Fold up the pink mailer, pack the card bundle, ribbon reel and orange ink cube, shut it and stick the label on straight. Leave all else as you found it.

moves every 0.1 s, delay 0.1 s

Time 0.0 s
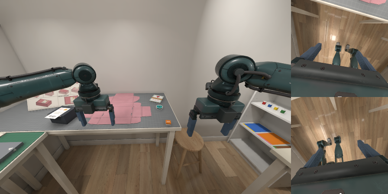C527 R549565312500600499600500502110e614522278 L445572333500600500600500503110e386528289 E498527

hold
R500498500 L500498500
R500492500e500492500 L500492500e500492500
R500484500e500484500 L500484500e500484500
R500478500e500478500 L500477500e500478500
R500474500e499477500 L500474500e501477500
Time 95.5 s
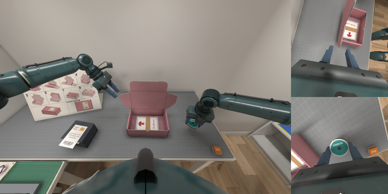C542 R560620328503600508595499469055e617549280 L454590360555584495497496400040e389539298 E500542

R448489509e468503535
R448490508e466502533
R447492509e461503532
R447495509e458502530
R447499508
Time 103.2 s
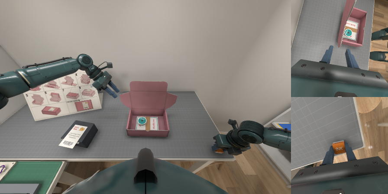C542 R589632299501600508599500485033e630543244 L454590360555584494497495400040e389539298 E500542

R464471517e496505530
R456481522e491507546
R454485524500499500500
R453487523
R453488523
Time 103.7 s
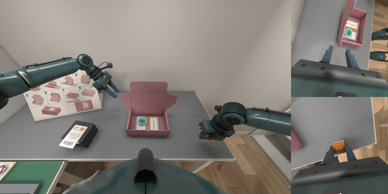C542 R569619309501600508599500485033e627545259 L454590360555584495497496400040e389539298 E500542

R453489523
R452490523500499500500e469504550
R452492523e466503547
R452495523e462503544
R452498524e459505540
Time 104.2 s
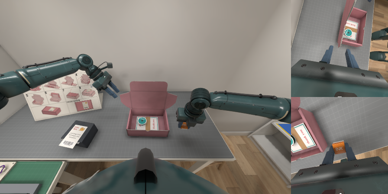C542 R541614323501600507599500486033e609548290 L454590360555584495497496400040e389539298 E500542

R452499524e458503536
R452500524
R453500523
R452500523
R455499522
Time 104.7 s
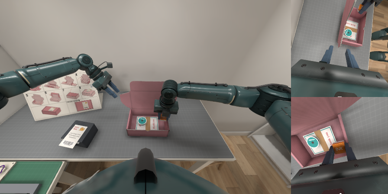C542 R516614336501600507599500486033e585550307 L454590360555584495497496400040e389539298 E500542

R472499514501499500500
R490500505
hold
hold
hold
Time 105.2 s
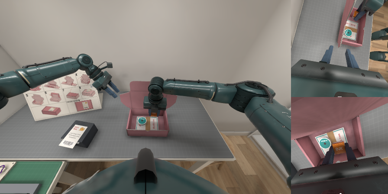C542 R509614340501600508599500487033e578551310 L454590360555584495497496400040e388539298 E500542

R500500500
R501505502
R501513506
R501522506
R501529504e496511499
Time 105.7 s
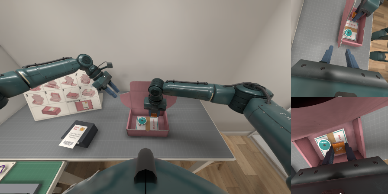C542 R509619341501600508599500487033e577553309 L454590360555584495497496400040e389539298 E500542

R500532501
R500533500
R500528500
R500518500
R500508500500500500513
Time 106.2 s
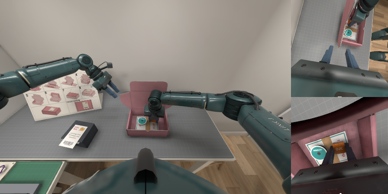C542 R509633341501600508599500487033e575559308 L454590360555584495497496400040e389539298 E500542

hold
R500500501
hold
R500491500
R500476500
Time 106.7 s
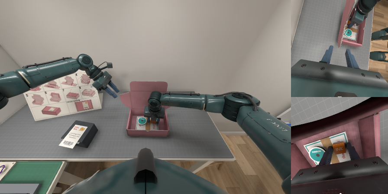C542 R509634341501600508599500487046e575561308 L454590360555584495497496400040e389539298 E500542

R500465500
R500463499e506479503
R504468495500497500500
R511478487500490501500
R516485483501485501500
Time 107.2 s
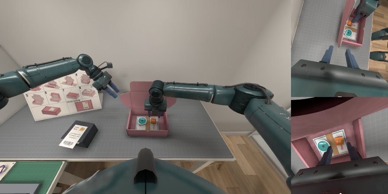C542 R511617339500600508600500493046e581552308 L454590360555584494497496400040e389539298 E500542

R517485486502482501500
R514482492502481501500
R512480497501481501500
R510478501501481501497
R509477505501480501500
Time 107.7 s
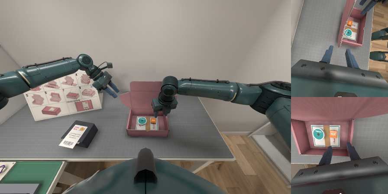C542 R518608335495599511597502523046e590548305 L454590360555584494497496400040e389539298 E500542

R507477506501480502500
R507477507502481502500
R507477507502481501500e509488495
R507476507502481501500e507487496
R507476508502481501500e507488496
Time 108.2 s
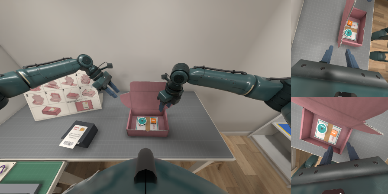C542 R522596338488599511583504556043e596543301 L454591360555584495497496400040e389540298 E500542

R507477507502481501500
R508476507501481501500
R508477507501481501500
R509480509502480502497
R512483512502480502500
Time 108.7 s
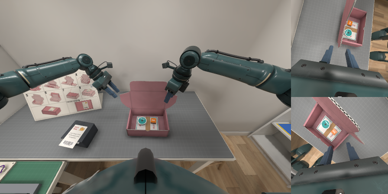C542 R527582343481598508555503583040e600537299 L454590360555584495497496400040e389539298 E500542

R515489514502481501500
R517497515502481501500
R517504515502481501500
R516509516502481501500
R517512516502481501500
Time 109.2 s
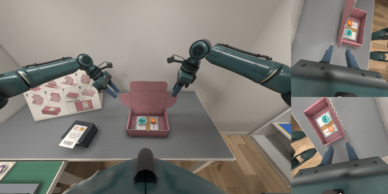C542 R535581351477597504523501597040e601538298 L454590360555584495497496400040e389539298 E500542

R518514517502482502500e501504500
R516512515502486501500e500502500
R509506508501493500500e500501500
Re500500500
hold
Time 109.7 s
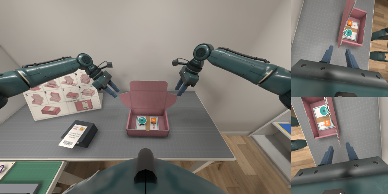C542 R541585356474597501503500600040e601539297 L454589360555584495497496400040e389539298 E500542

hold
hold
R497512500500500500490 L506510499501501500490
R493524500499500500480 L513520498502501500480
R492530500 L517526498502501501500
R493527500 L515524498502501500500
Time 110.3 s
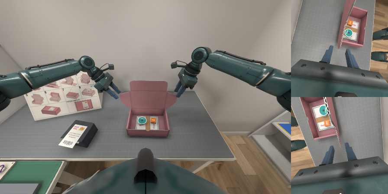C542 R539591356475597500504501600026e600542298 L458594360555584495496497400040e390542299 E500542

R496517500500499501500 L509514499
R498506500 L503505499501500500500
hold
R500499500500500500480 L500500500500500500479
hold
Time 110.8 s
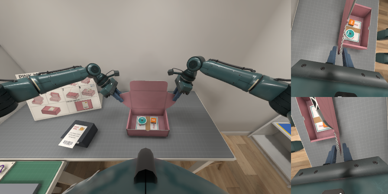C542 R538597356474596500503501600020e600545299 L461600359554584497495499400016e391544299 E500542

hold
R500500500
hold
hold
R500500497501508500500 L500500496501492500500
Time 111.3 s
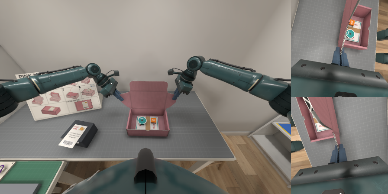C542 R538597356474597499503501600002e600545299 L461600360554584497495499400002e391544299 E500542

R499500493502516500500 L500500492501484500500e484492487
R498500491502519500500 L501500490501481500500
R498500492502519500500 L501500491501482500500
R498501493501519500500 L502500491500481500500
R498501493500519500500 L503500492500481500500
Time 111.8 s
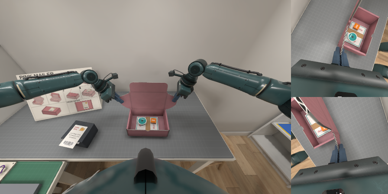C542 R537598352475596510531498595002e604545295 L461601356553584514523502403002e384542293 E500542

R497501493500519500500 L503500492500481500500
R497501493500519500500 L504500493499481500500
R496501494500519500500 L505500493499481500500
R496501494500520500500 L505500493499481499500
R495501494500520500500 L505500493499481499500e501494501
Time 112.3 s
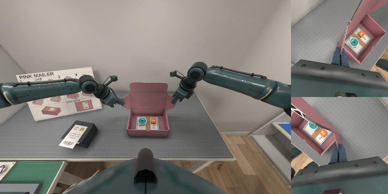C542 R535598349480596519564498577002e606545293 L463601351544583534558502419002e380538290 E500542

R495501494500519500500 L506500494499481499500
R495501495501519500500 L506500494500481499500
R494501496501519500500 L507500494500481499500
R493501496500519501500e493498506 L507500495499480499500
R493501496500519501500 L507500496499481499500
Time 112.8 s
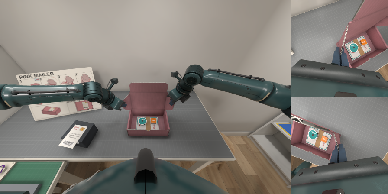C542 R533598347486596525585498553002e605545294 L466601349532582547581502441002e382538291 E500542

R493501496501519501500 L508500497499481499500
R493501497501519500500 L508501496499481499500
R493501498500519500500 L508501497499481499500
R493501498500518501500 L508501497499481499500e519501516
R493501499501519501500 L508501498499481499500
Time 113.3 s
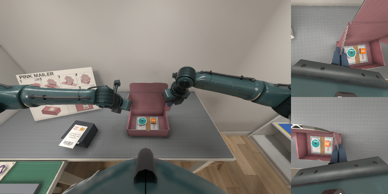C542 R529598345496596529599499517002e600545299 L470601347513582556597501476002e391541300 E500542

R493501499501519501500 L508501498499482499500
R493502498503516501500 L507502497502484498500
R495504496507512501500 L506504496505487498500
R497507492512507500500e503504498 L503507493510493498500
R499510489516503500500e506506495 L501509490515498498500
